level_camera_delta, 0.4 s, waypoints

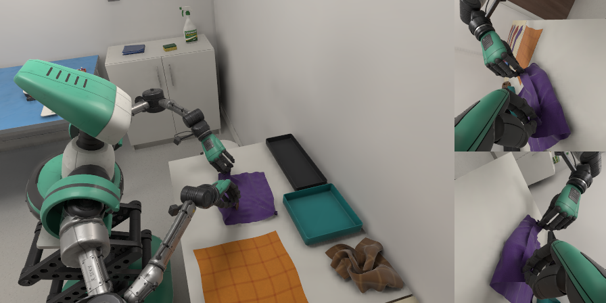R -31 736 634, 51 86 5, -5 -3 100, 0, tips 16 49 120, 22 59 125, 4 56 124, -13 53 121, -28 55 110. L -48 736 817, 52 85 5, -18 5 98, 0, tips 16 -47 121, 22 -59 126, 4 -55 124, -12 -53 122, -28 -54 109. Base. Camera 802, -3 63 78, 100 5 0

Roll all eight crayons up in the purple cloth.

R514514501501500494500t503514493i498485494m500496498r500500500l500500500 L514514501501500493500t502482491i498516494m500504498r500500500l500500500 B499500500
